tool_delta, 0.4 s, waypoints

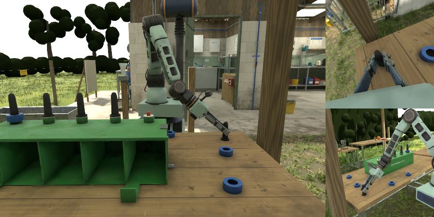R 273 303 918, 75 65 -12, -16 1 -99, 21. Base. Camera 350, 0 21 98, 100 1 0

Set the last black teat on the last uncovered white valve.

R500515475496500503496
